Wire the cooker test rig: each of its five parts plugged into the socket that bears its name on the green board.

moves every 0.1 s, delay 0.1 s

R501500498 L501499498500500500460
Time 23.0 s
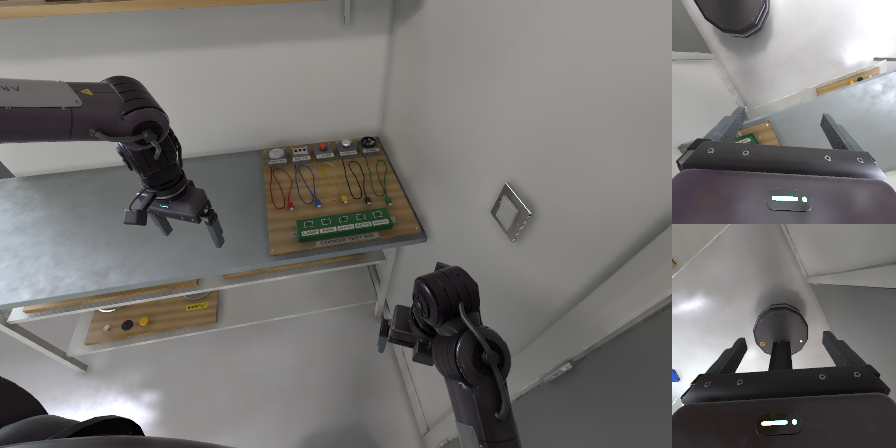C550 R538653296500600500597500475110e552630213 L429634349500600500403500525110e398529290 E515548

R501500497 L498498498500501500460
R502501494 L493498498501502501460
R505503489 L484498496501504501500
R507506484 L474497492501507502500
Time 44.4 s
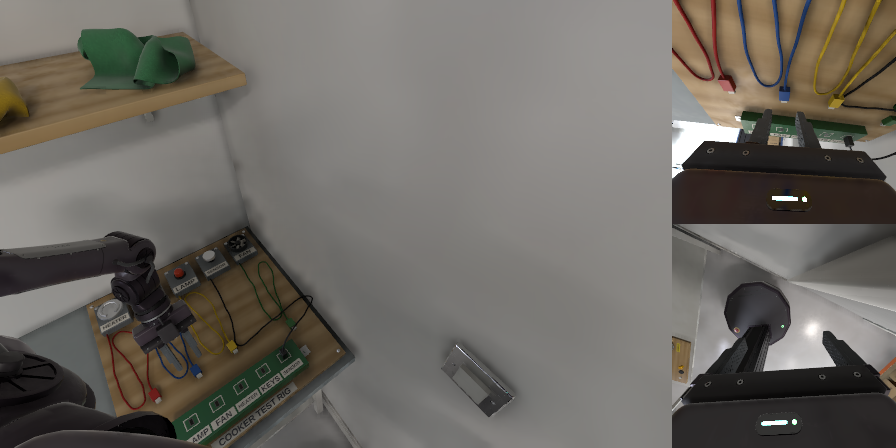C547 R564679229500600500592500462110e537599147 L420689316534586463573501568034e392575290 E523546

L500501499501500500500
L500509499501498500500
L500517498500497500500
L500521498500497500500
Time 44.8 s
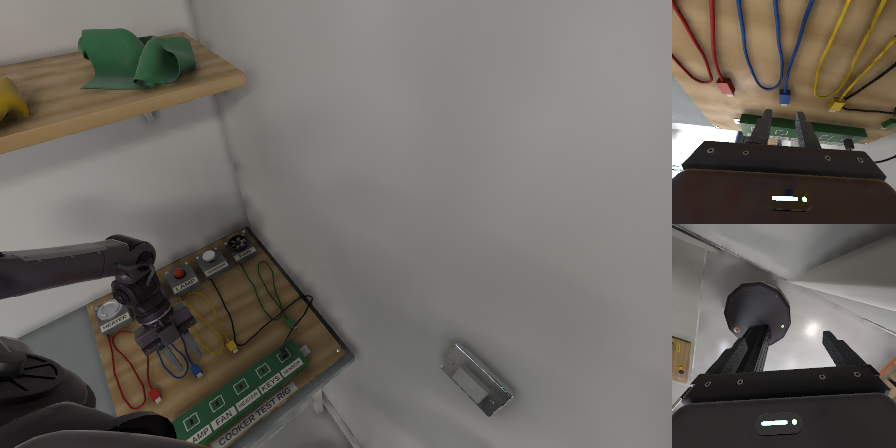C547 R564679229500600500592500462110e537599147 L420692316534587464572500569034e393575290 E523546

L500521499501497500500
L500515498
L500508498
L500503499
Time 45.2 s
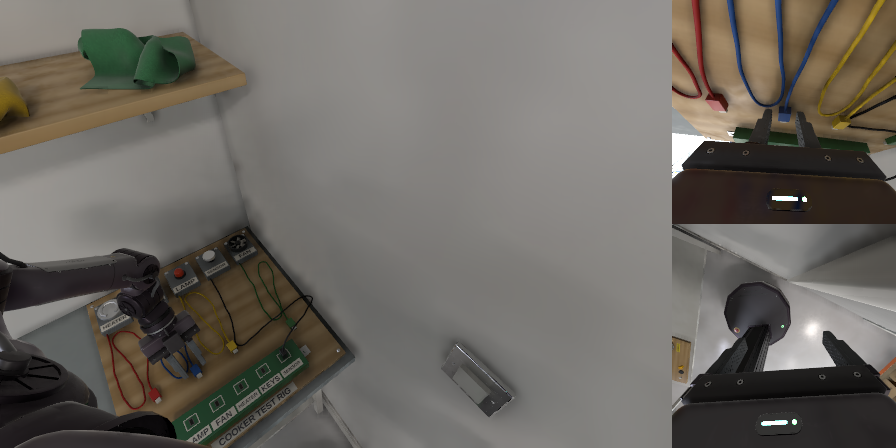C547 R564679229500600500592500462110e537599147 L420700316536587465570500571034e396581291 E523546

hold
hold
L501500499500500500466
hold
L501500499501500500500
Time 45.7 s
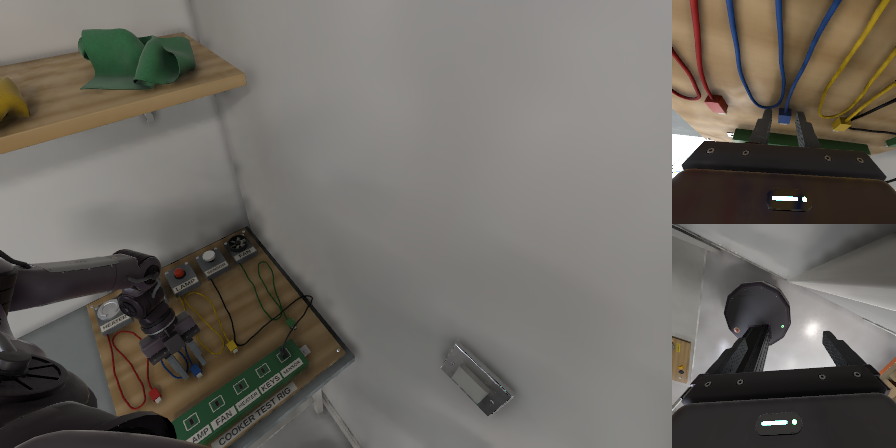C547 R564679229500600500592500462110e537599147 L419700316536587465570500572034e396582291 E523546

hold
hold
hold
hold
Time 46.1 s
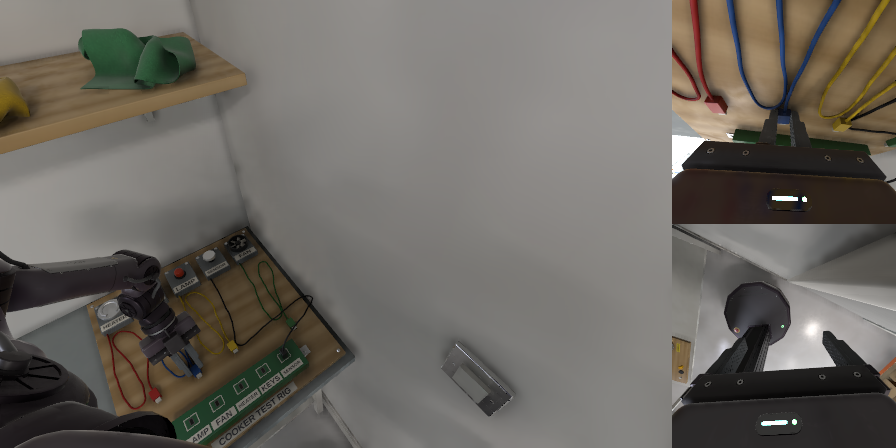C547 R564679229500600500592500462110e538599147 L420700316536587466570500572017e396582291 E523546

hold
L500493499504502500500
L500486500508506500500
L501481500513510500500
L505480501519514499500
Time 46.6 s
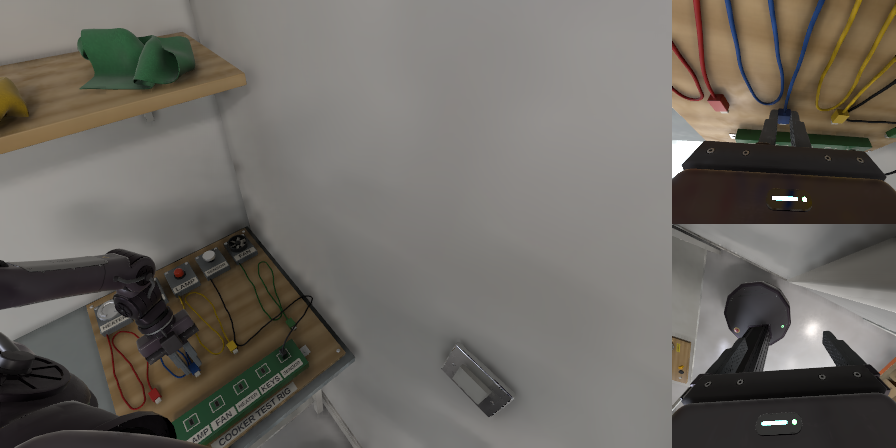C547 R564679229500600500592500462110e537599147 L420697316533590471574494567017e393577289 E523546

L508482502522516498500
L512485502524517498500
L516488502525518498500
L521490503525519498500
